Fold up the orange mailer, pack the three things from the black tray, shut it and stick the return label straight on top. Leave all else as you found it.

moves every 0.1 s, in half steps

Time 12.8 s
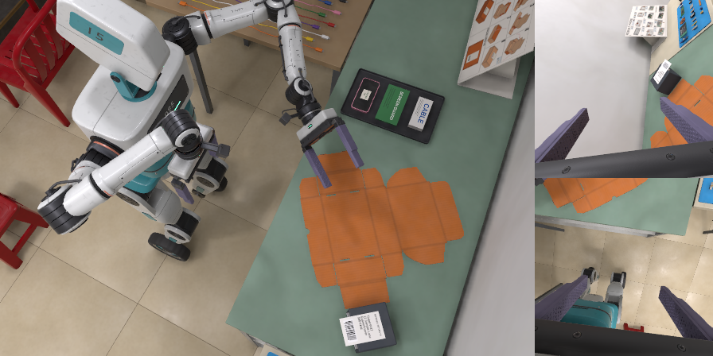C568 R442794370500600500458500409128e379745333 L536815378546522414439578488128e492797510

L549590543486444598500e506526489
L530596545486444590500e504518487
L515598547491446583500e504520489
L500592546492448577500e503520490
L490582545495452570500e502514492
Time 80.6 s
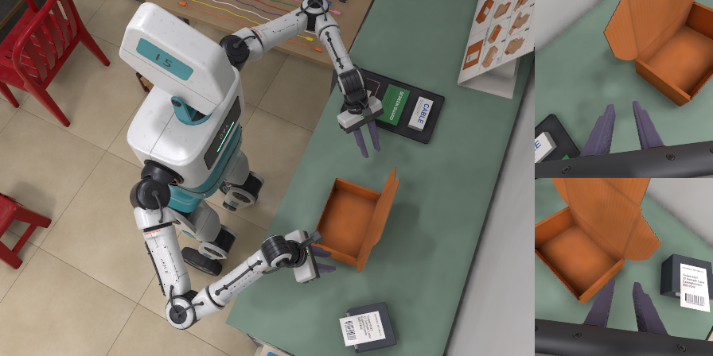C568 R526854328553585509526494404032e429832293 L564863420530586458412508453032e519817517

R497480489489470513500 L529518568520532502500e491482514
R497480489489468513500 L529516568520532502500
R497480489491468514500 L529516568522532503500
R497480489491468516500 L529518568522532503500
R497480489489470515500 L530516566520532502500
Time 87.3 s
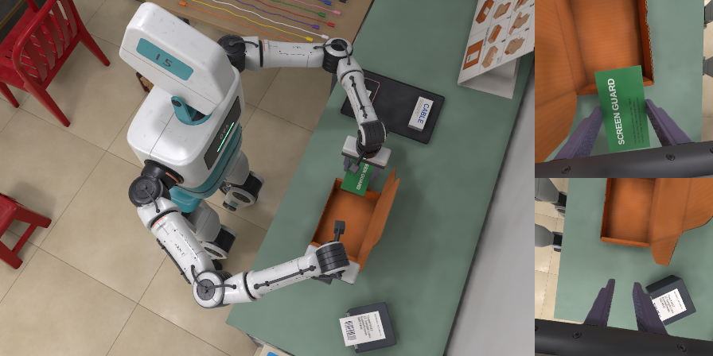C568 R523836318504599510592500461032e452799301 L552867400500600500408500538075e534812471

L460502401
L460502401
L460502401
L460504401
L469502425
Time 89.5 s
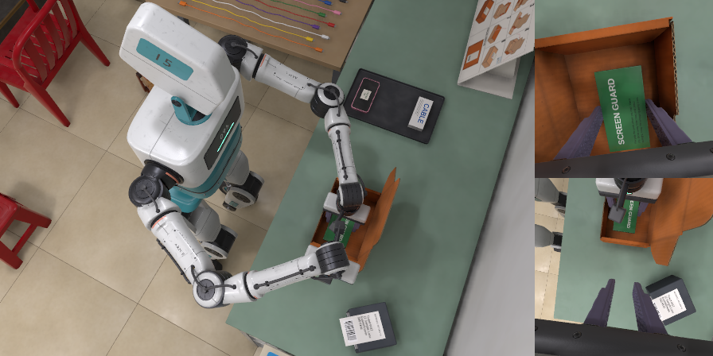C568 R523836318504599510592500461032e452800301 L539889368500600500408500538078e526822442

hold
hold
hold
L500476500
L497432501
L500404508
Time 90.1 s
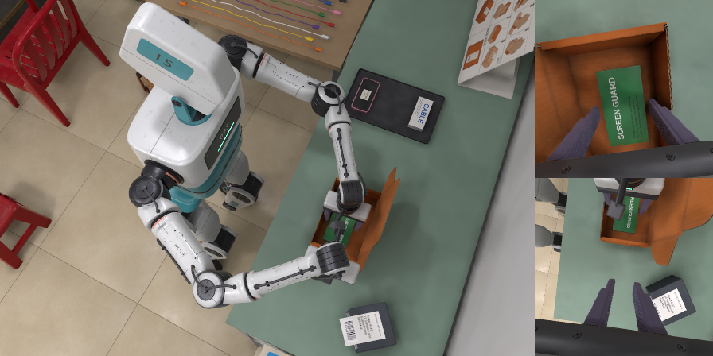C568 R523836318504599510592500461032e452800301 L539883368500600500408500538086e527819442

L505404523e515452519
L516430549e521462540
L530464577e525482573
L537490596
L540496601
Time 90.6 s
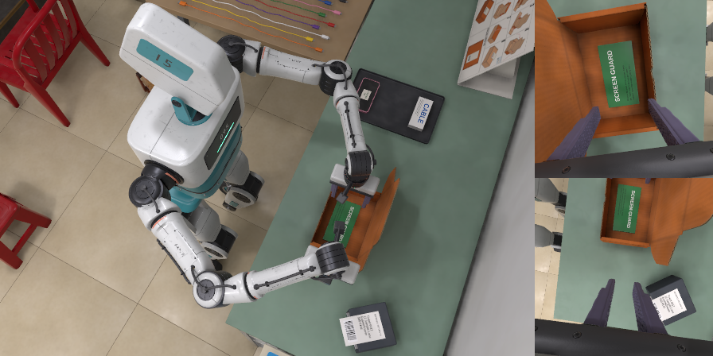C568 R523836318504599510592500461032e452800301 L545867383501600499408501538086e533812457

L540496601
L538496600
L533500601
L526506603
L520510603502502501500
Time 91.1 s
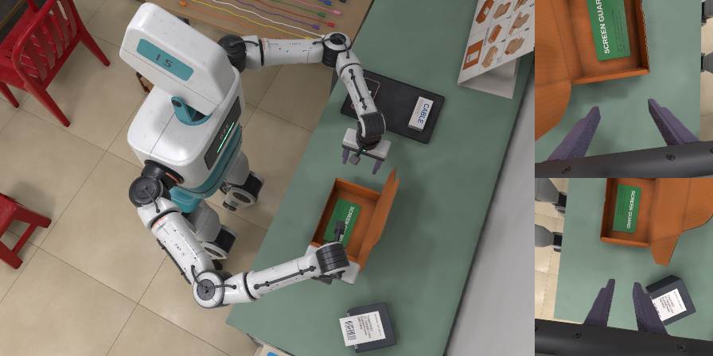C568 R523836318504599510592500461032e452800301 L554867411501600499408501538086e533814483

L518512604e482496591
L518512604
L519510607
L518512604
L518512604500502500500
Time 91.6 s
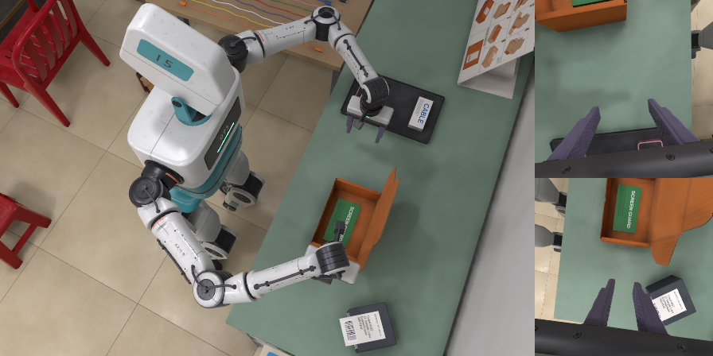C568 R523836318504599510592500461032e453800301 L559870440501600500408501539086e526814507

L518512604
L517512606
L520512605
L520512605502502501500e456486553
L520512605
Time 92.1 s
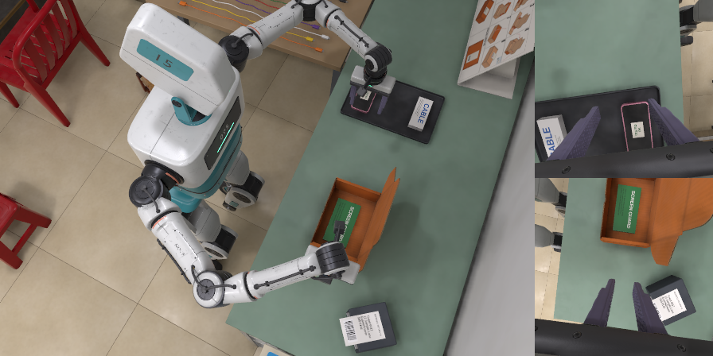C568 R523836318504599510592500461032e452800301 L564873469501600499409501541086e514812525

L517512606
L512508581
L507504538
L502500507
hold
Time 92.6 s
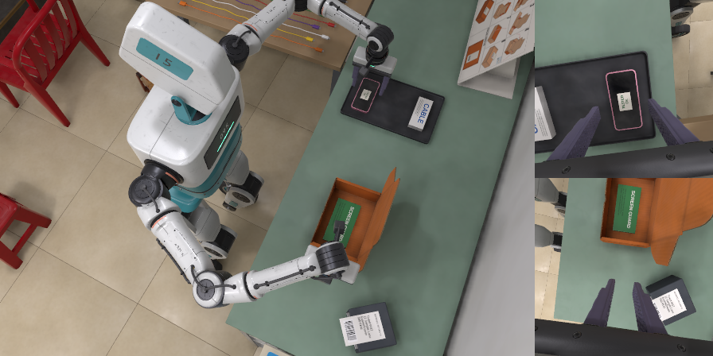C568 R523836318504599510592500461032e452799301 L567875485501600500409501541086e507810531

hold
L503514499500500500493
L503528497
L503534497
L503532499
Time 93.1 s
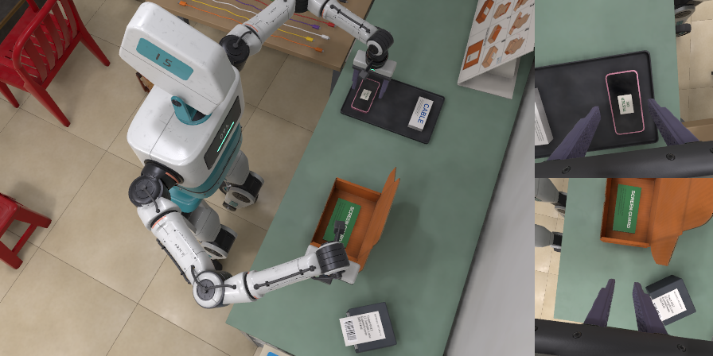C568 R523836318504599510592500461032e452799301 L567879485500600500409500541085e508811531

L502530501
L500530500
L500530500
L500528500
L500518500
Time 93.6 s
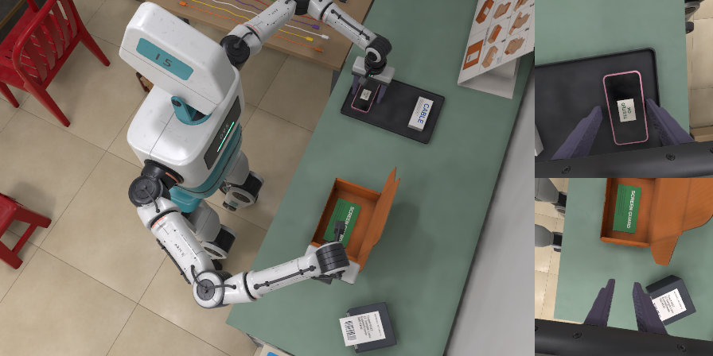C568 R523836318504599510592500461032e452799301 L567888485500600500409500541079e508813530

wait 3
L500500500500500500460
L500500500500500500460
L500500500500500500460
hold
L500500500500500500460
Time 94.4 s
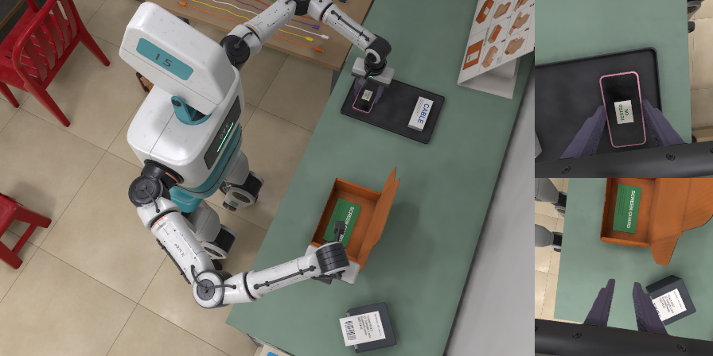C568 R523836318504599510592500461032e452799301 L568889485501600500409501541063e508813530

L500500500500500500490
L497476495500500500490
L493436487500500500490
L491422462
L488446425
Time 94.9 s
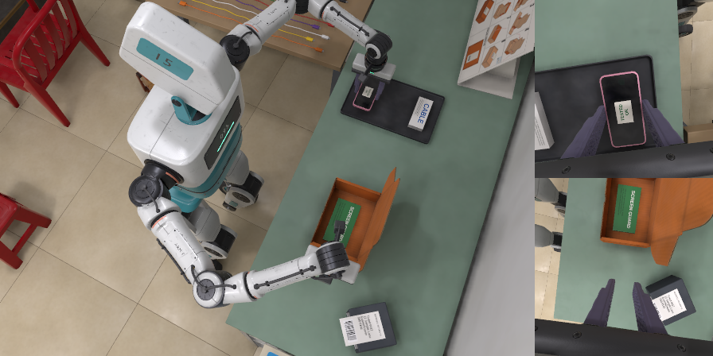C568 R523836318504599510592500461032e452799301 L566878481501600500409501541063e509812530

L488472398e546504454
L488480391500498500500e548500448
L486480393
L485482395500498500500
L487482393
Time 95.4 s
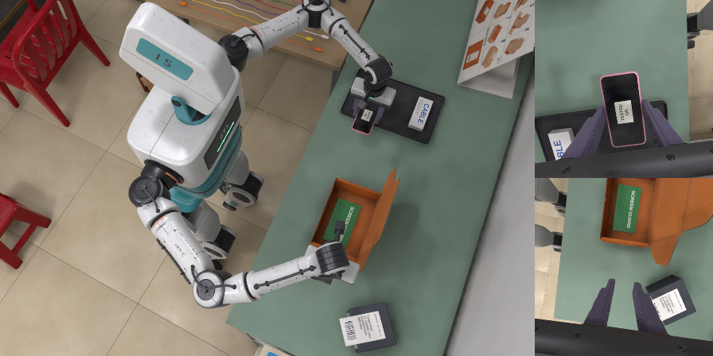C568 R523836318504599510592500461032e452799301 L563872453501600500408501540063e521813515

L487482393499498502500
L487480393
L487480393498498499500
L486484393
L481486393e523490413
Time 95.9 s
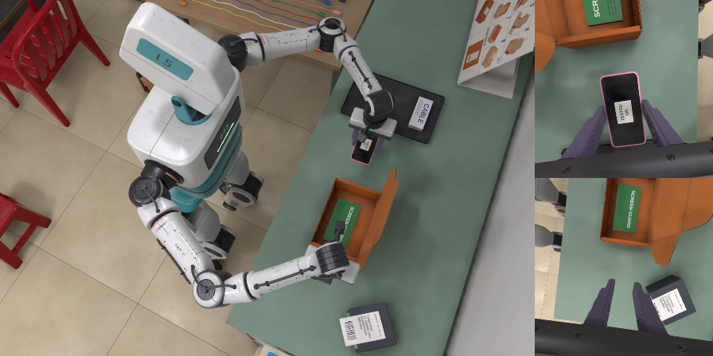C568 R523836318504599510592500461032e452799301 L560868426500600500408500538063e532814492

L474490395
L465496397
L460502399
L458504399
L458502399
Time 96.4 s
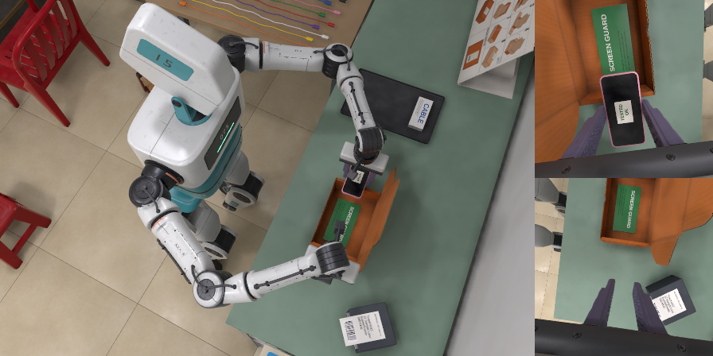C568 R523836318504599510592500461032e453800301 L550867395500600500408500538063e534813467

L458502399
L460502401e481490406
L458502401e474486408
L468500423
L484502464
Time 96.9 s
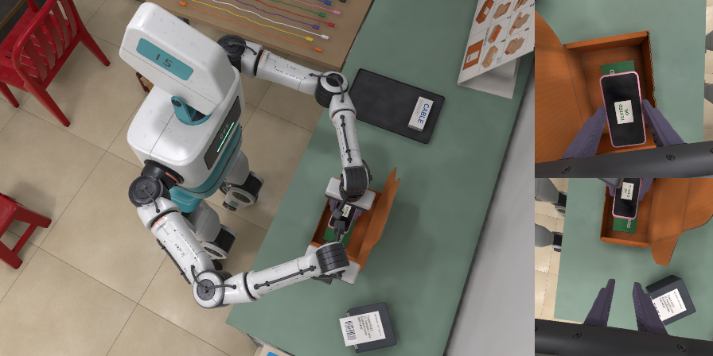C568 R523836318504599510592500461032e452799301 L539867369500600501408500538063e528811443

L498500493
hold
hold
L503530499
L505560497
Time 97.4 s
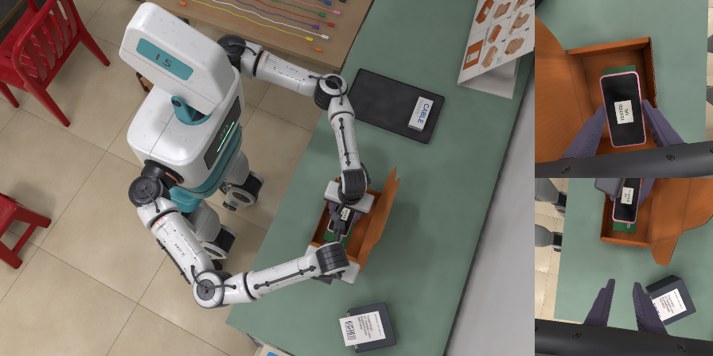C568 R523836318504599510592500461032e452799301 L539868368500600500408501538063e528812442

L507572498
L507566498
L504556499
L500544500
L500526500
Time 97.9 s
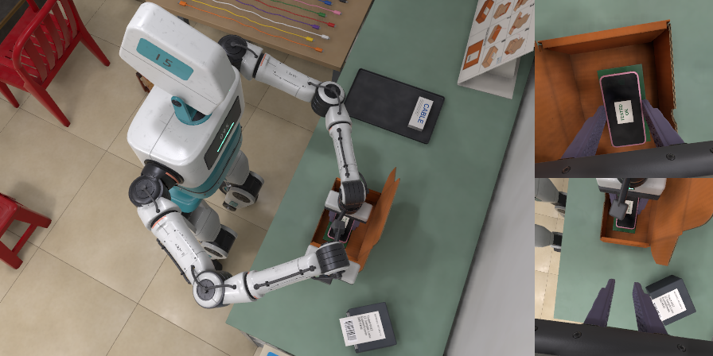C568 R523836318504599510592500461032e452799301 L540887368500600500408500538063e527821442

hold
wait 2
L500506500500498500510
hold
L500506500500500500500
hold
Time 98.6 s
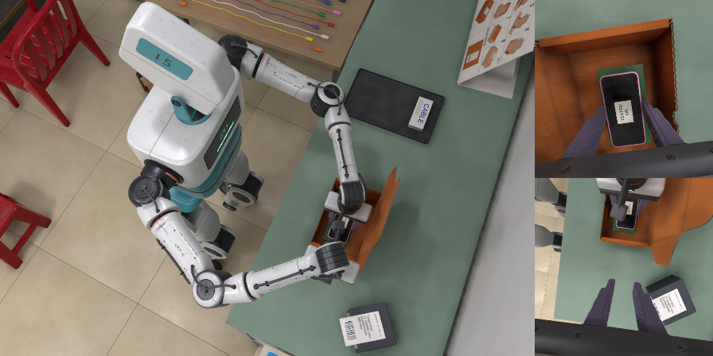C568 R523836318504599510592500461032e452799301 L540887368501600500408501538071e526821442

hold
hold
L499482502
L497438501
L501408511
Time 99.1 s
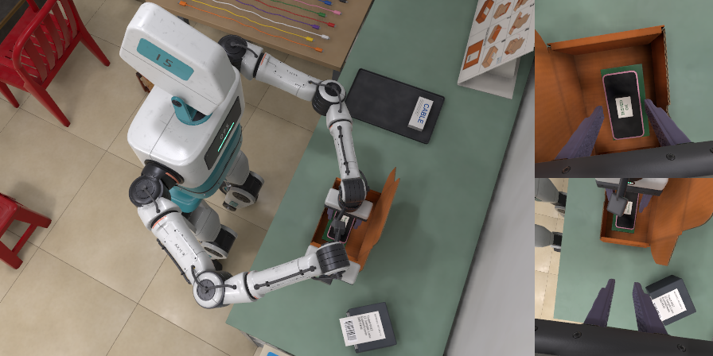C568 R523836318504599510592500461032e452800301 L540878368501600500408501538073e527819442

L506410529e517452524
L519436554
L532468579
L537490596
L538496598
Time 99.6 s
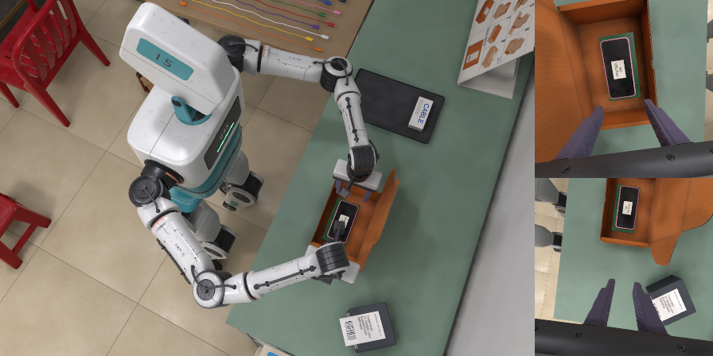C568 R523836318504599510592500461032e452800301 L547867387501600499408501538073e533813458

L539496596
L541498597504500501500
L550500593506500500500e501490570
L563504585509500497500
L572508579512500495500
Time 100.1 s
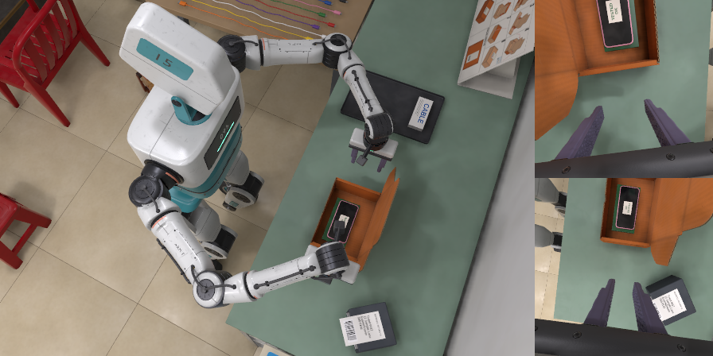C568 R523836318504599510592500461032e452800301 L561867412502600504408501538073e534812478

L574512578514502494500
L576512578514502494500
L576510578514502494500
L576510578513500492500
L575510576513500492500
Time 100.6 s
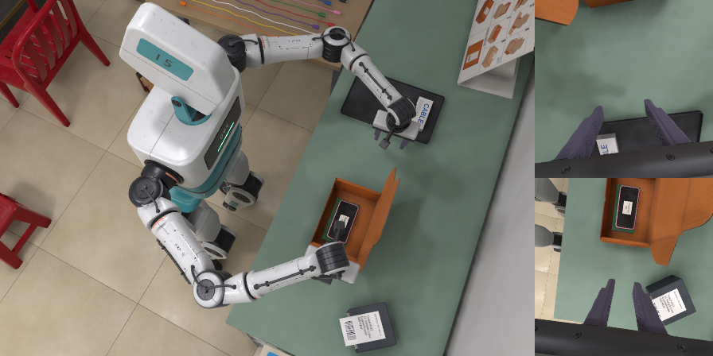C568 R523836318504599510592500461032e452800301 L582870433508598516408501539073e534811483

L575510576514502494500e499488504
L577510576514502494500
L577510576513502492500
L577512576513502492500
L577510576513502492500
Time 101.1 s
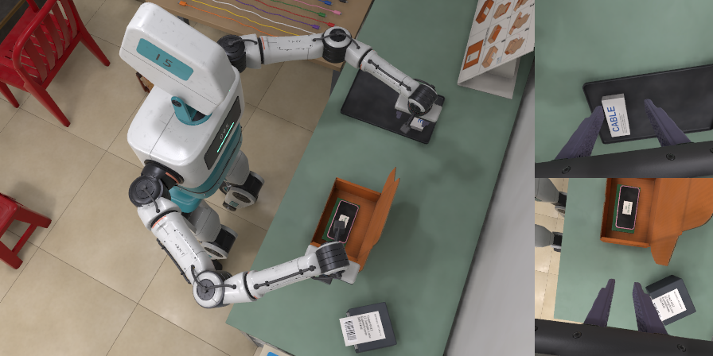C568 R523836318504599510592500461032e452800301 L600873453512595527409500541073e534809482

L577510575513502492500
L560508557511502493500
L530504526
hold
hold
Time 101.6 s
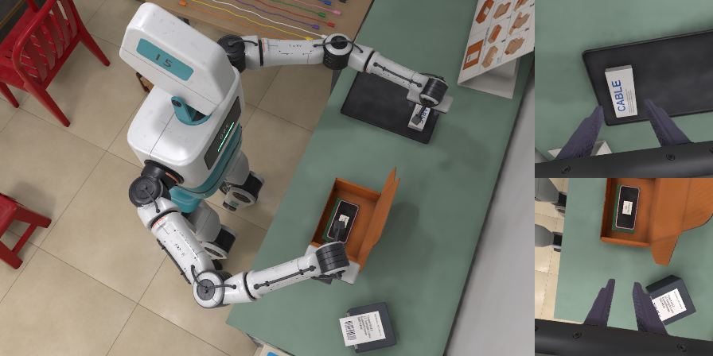C568 R523836318504599510592500461032e452800301 L612874465516593534409501542073e534810476

hold
hold
L499528502
L499552502
L501552503
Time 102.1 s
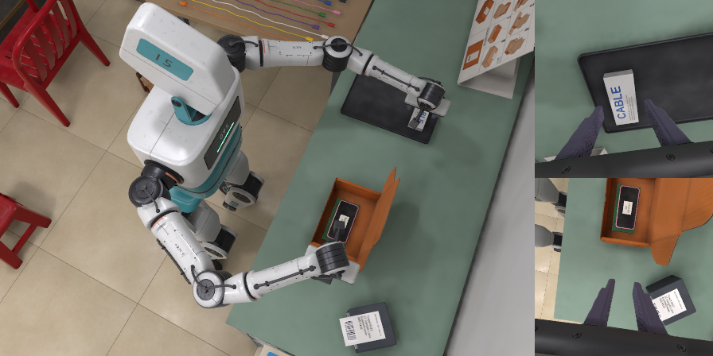C568 R523836318504599510592500461032e452800301 L612881465516593534409500542073e534813476

L500536500
L501530498500500500500
L501528498
L500518500
hold
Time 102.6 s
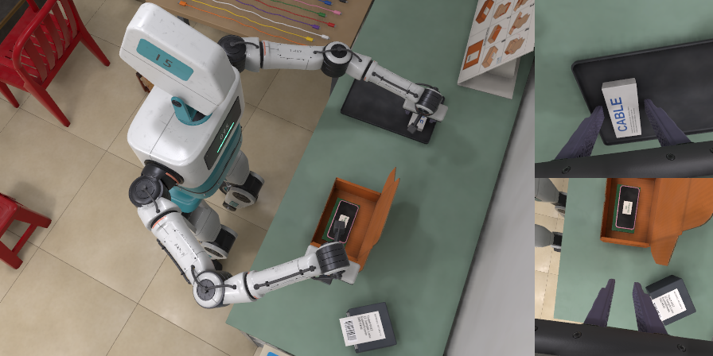C568 R523836318504599510592500461032e452800301 L612888465516593534409501542073e534816474

L500502500
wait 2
L500502500500500500460
L500502500500500500460
L500502500500500500460
hold
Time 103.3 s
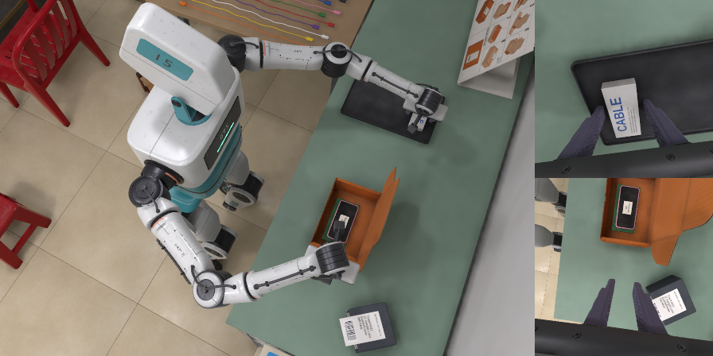C568 R523836318504599510592500461032e452800301 L612888465516593534409500542070e534817474

L500502500500500500460
L500502500500500500490
L501496498500500500490
L494460492500500500490
L485424483e502460528
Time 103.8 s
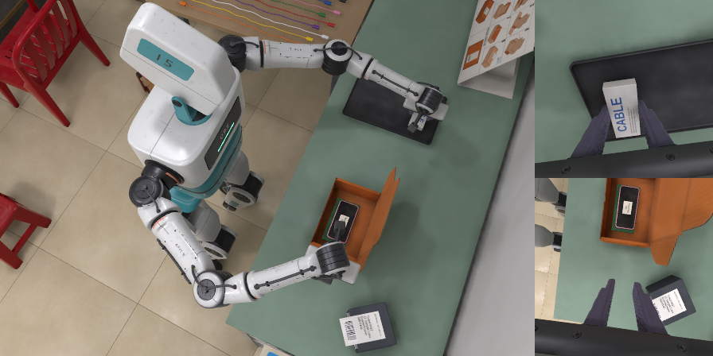C568 R523836318504599510592500461032e452800301 L611882463516593534409501542048e534815475

L458430462500498500500e499462535
L433460441
L423480432
L422484429499498502500
L422484429
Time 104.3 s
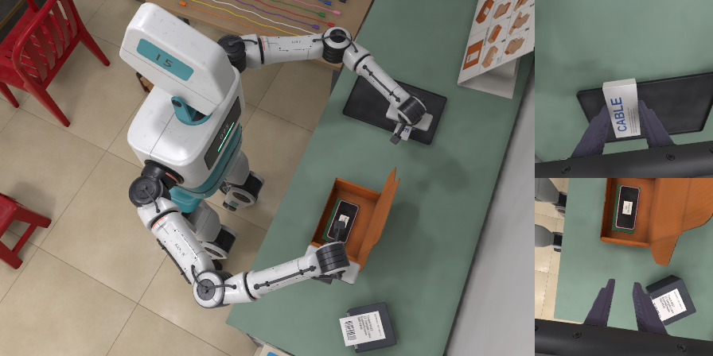C568 R523836318504599510592500461032e452800301 L593873447517593534409501541048e534810482

L422484427499498502500
L420484427
L420484427501498503500e504482466
Re498496499 L420484427501496503500e506460460
Re496494499 L423484425e502452454
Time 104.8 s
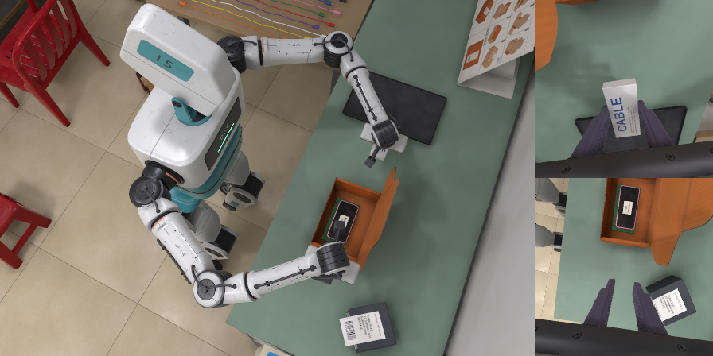C568 R523836318504599510592500461032e452800301 L572868427516592535408501539048e534806475

L423484425e497446449
L423486424e494448439
L434490416e490462432
L447496410e486482418
L455502404e481500408
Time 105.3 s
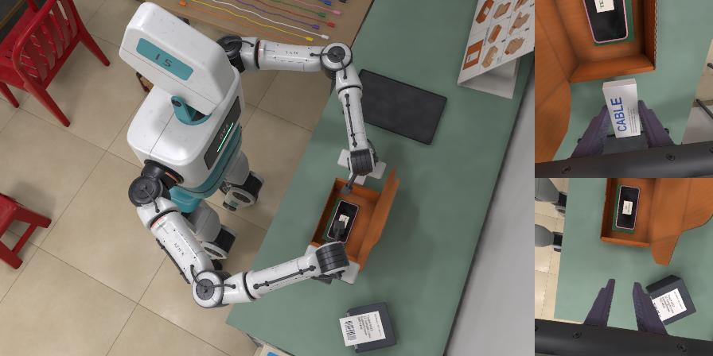C568 R523836318504599510592500461032e452799301 L554866405515592535408500539048e532796457

L458502401e475510406
L460504401498500499500e468510408
L460504401e459508405
L460504399e447508402
L462504406
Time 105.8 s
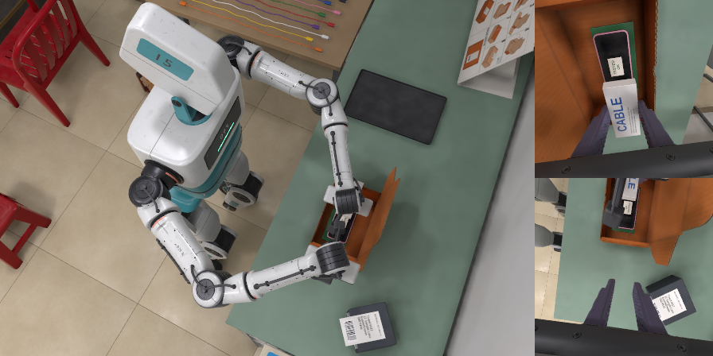C568 R523836318504599510592500461032e452799301 L543867378514593535408499538048e522798430

L476502442
hold
hold
hold
hold
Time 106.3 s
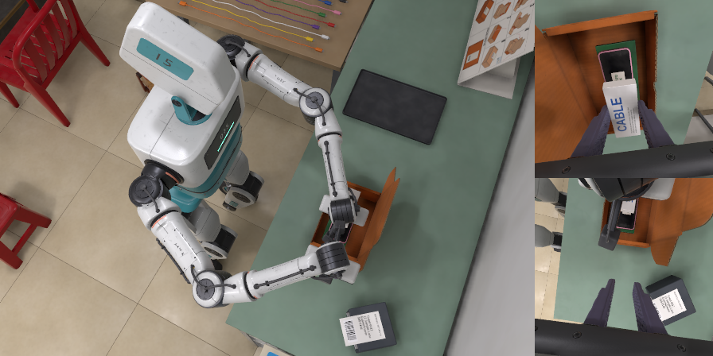C568 R523836318504599510592500461032e452799301 L541867373515593534408500538048e517799424

hold
L503524499
L505550497
L506562495
L506560495
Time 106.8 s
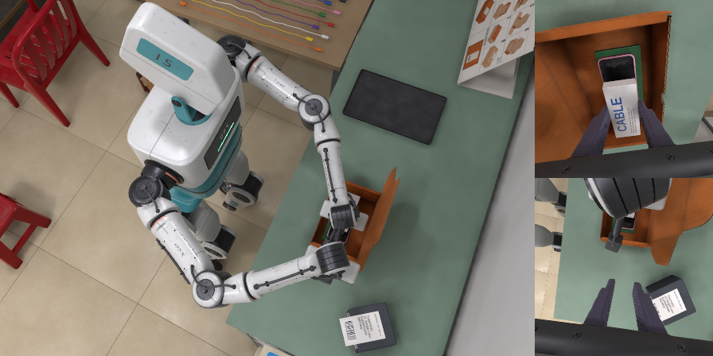C568 R523836318504599510592500461032e452799301 L542875372514593535408500538048e516805422

L503554499
L503544499
L500524500
L500508500
hold
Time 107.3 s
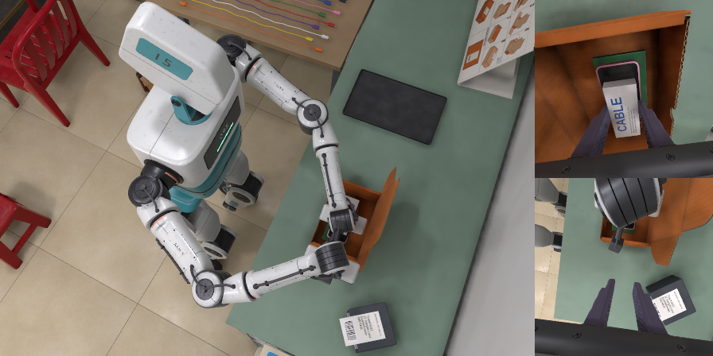C568 R523836318504599510592500461032e452799301 L542884372515593535408501538048e515810421

hold
R511500504514500496500e497498497 L500508500500500500512
R522500509528502490500e488502492 L500500500
R527500508533502489500e490510493 L497464501e509476505
R526498510533502489500 L496424505e511450512
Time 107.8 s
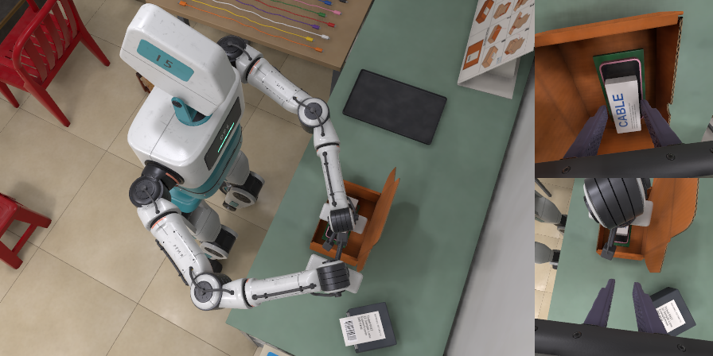C568 R527836319509596526592502460032e451800300 L542881372515593535408500538060e515808422

R525494514535502488500 L499402516
R524498510535502488500 L504404528
R527498508533502489500 L515410538
R526496510533504489500 L520416548e519430546
R526494512533504489500 L522420555e514418550
